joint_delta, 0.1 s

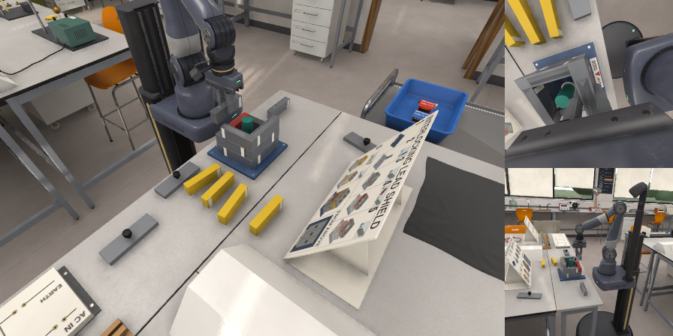R joints 17 -1 118 0 64 73, 298 -74 166, -1 -1 -100, -100 0 1, 25. Torso joints 559. Base. Camera 820 -595 644, -44 54 -72, 79 61 -3

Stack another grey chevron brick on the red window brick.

R495518514500468505475 B500500500
